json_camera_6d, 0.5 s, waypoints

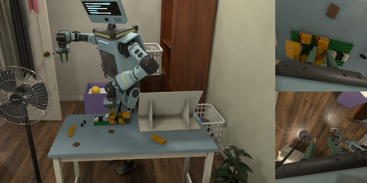R -652 -275 2048, 0 93 38, 66 -28 70, 41. L -179 165 1628, 0 93 38, -100 4 -9, 31. Base. Camera 828, 0 -93 -38
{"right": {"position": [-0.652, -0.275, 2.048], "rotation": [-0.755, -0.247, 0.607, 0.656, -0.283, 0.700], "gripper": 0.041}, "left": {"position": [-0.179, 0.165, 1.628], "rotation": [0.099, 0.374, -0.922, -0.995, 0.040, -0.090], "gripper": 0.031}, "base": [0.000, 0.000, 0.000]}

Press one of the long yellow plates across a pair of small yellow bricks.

{"right": {"position": [-0.652, -0.275, 2.048], "rotation": [-0.755, -0.247, 0.607, 0.655, -0.282, 0.700], "gripper": 0.041}, "left": {"position": [-0.181, 0.168, 1.629], "rotation": [0.108, 0.371, -0.922, -0.994, 0.041, -0.100], "gripper": 0.000}, "base": [0.000, 0.000, 0.000]}
